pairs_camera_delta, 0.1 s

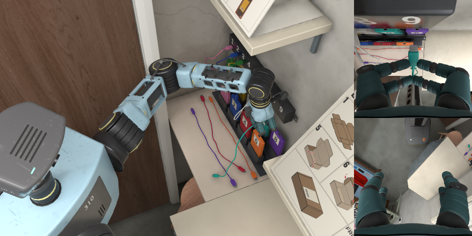R -86 311 619, 6 60 80, 49 -72 50, 112, tips 19 -66 131, 19 66 131, -19 66 131, -19 -66 131. L 273 22 1156, 19 54 82, 34 75 -57, 9, tips 19 13 107, 19 -12 107, -19 -6 108, -19 6 108. Base. Camera 1240, -6 -60 -80

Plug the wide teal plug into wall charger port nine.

R: position x=+0 y=+0 z=+0 | L: grip=-9 thumb thumb_x=+0 thumb_y=-11 thumb_z=-8 index index_x=+0 index_y=+17 index_z=-15 middle middle_x=+0 middle_y=+18 middle_z=-17 ring ring_x=+0 ring_y=-17 ring_z=-17
